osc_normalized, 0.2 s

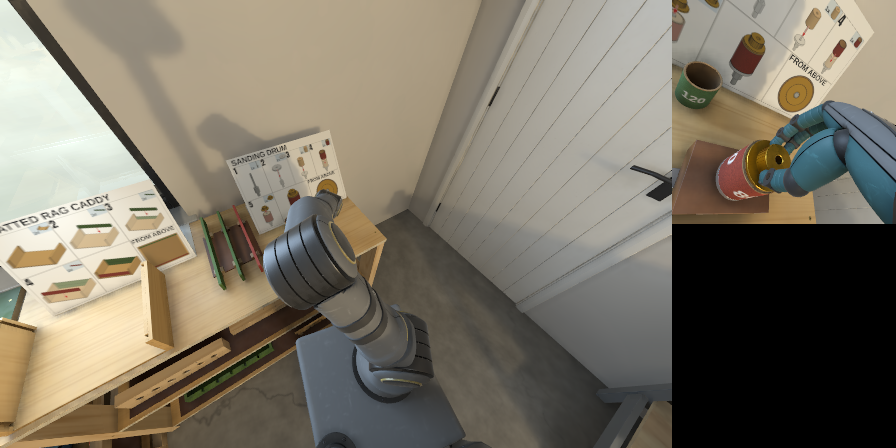R 502 11 140, 1 0 -100, 96 -28 1, 23, tips 12 19 105, 20 54 105, 5 56 105. Base. Camera 12 135 726, 61 -20 -77, -32 -95 0

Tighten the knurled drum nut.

[0.000, 0.000, 0.000, 0.000, 0.000, 0.000, 0.61, -0.015, -0.174, 0.061, 0.014, 0.074, 0.027, 0.003, 0.078, 0.037, 0.000, 0.000, 0.000]
